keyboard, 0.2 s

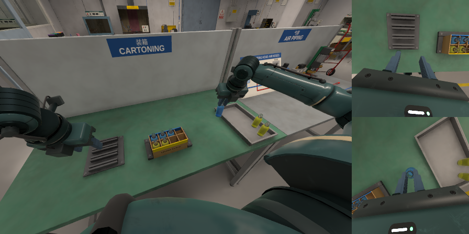R 228 327 475, -2 92 38, 100 0 6, 17. L -274 313 215, -5 94 34, 99 0 15, 50. Base. Head -23 41. Camera 497, 0 66 75, 100 0 0

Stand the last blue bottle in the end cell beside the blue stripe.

R> a42 r3 s19 q5 x17
